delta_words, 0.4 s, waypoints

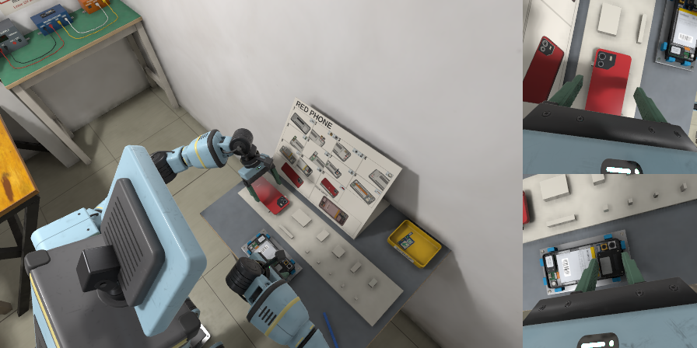R -55 983 296, 39 86 32, 65 -2 -76, 42. L -87 970 577, 32 87 -38, -76 0 -65, 92. Base. Camera 1025, -9 83 55, 99 11 0

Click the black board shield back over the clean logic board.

R left 1 down 2 near 1 cw 1 close 3 L right 0 B500500500
